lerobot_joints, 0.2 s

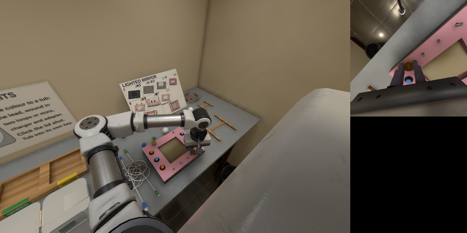R joints -4 95 90 125 86 87 89, 445 -340 49, 0 -1 -100, 50 87 -1, 23. Torso joints 573. Base. Head -38 40. Camera 237 -52 573, 60 -47 -65, -62 -79 0
{"j1.pos": -3.7, "j2.pos": 95.0, "j3.pos": 89.5, "j4.pos": 124.8, "j5.pos": 85.9, "j6.pos": 87.3, "j7.pos": 88.9, "grip.pos": 21, "t1.pos": 572.8, "forward.pos": 0.0, "left.pos": 0.0, "turn_left.pos": 0.0, "pan.pos": -38.1, "tilt.pos": 40.5}

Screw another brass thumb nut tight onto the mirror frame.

{"j1.pos": -3.7, "j2.pos": 95.0, "j3.pos": 89.5, "j4.pos": 124.8, "j5.pos": 85.9, "j6.pos": 87.3, "j7.pos": 88.3, "grip.pos": 31, "t1.pos": 572.8, "forward.pos": -0.1, "left.pos": 0.0, "turn_left.pos": 0.0, "pan.pos": -38.1, "tilt.pos": 40.4}
